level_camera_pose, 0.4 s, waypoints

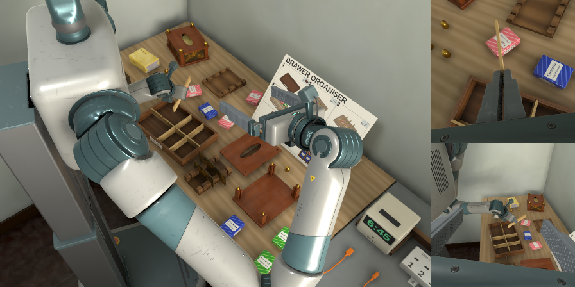R 82 624 631, -51 34 79, 86 14 49, 128. L -139 1105 1142, 19 77 61, 95 0 -30, 4. Base. Camera 1205, 0 78 63, 100 0 0
R520656408449534579586514549128 L465776535519577561595500470004 B500500500

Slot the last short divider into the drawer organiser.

R520656408450534579586514549128 L447781519542576549576500435000
